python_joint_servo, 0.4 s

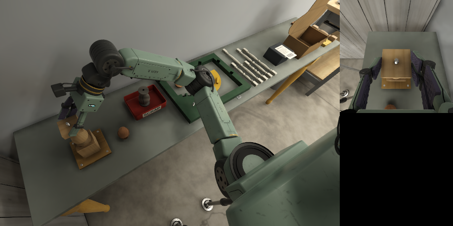R joints 19 92 -58 105 -76 78 -5, 600 385 219, -5 67 -74, 100 8 0, 57. Torso joints 618. Base. Camera 258 264 690, 43 -31 -85, -48 -87 8
arm.servo_j([0.325, 1.601, -1.017, 1.829, -1.322, 1.365, -0.079])
arm.gripper.move(0.057)
torso.move(0.618)
base.move(0.000, 0.000, 0.000)

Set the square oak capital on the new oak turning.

arm.servo_j([0.326, 1.599, -1.018, 1.831, -1.323, 1.364, -0.079])
arm.gripper.move(0.082)
